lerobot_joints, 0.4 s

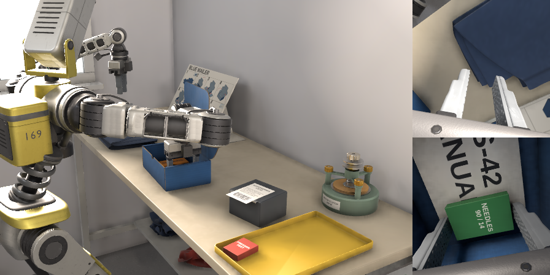R joints 82 50 -92 119 -99 85 -2, 374 -175 25, 0 1 -100, 94 -33 0, 75. L joints 102 52 -81 91 98 -108 -18, 461 281 226, 1 -1 -100, 86 52 0, 30. Torso joints 340. Base. Camera -563 -1255 612, 66 68 -31, 72 -70 0
{"right_j1.pos": 81.5, "right_j2.pos": 49.9, "right_j3.pos": -92.4, "right_j4.pos": 118.6, "right_j5.pos": -98.9, "right_j6.pos": 84.6, "right_j7.pos": -1.5, "right_grip.pos": 69, "left_j1.pos": 102.4, "left_j2.pos": 52.5, "left_j3.pos": -80.7, "left_j4.pos": 91.5, "left_j5.pos": 98.4, "left_j6.pos": -108.1, "left_j7.pos": -17.8, "left_grip.pos": 27, "t1.pos": 339.9, "forward.pos": 0.0, "left.pos": 0.0, "turn_left.pos": 0.0}

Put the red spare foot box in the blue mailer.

{"right_j1.pos": 83.9, "right_j2.pos": 50.1, "right_j3.pos": -90.5, "right_j4.pos": 119.5, "right_j5.pos": -95.8, "right_j6.pos": 87.2, "right_j7.pos": -1.2, "right_grip.pos": 69, "left_j1.pos": 102.4, "left_j2.pos": 52.6, "left_j3.pos": -80.7, "left_j4.pos": 91.6, "left_j5.pos": 98.4, "left_j6.pos": -108.1, "left_j7.pos": -17.8, "left_grip.pos": 27, "t1.pos": 340.1, "forward.pos": 0.0, "left.pos": 0.0, "turn_left.pos": 0.0}
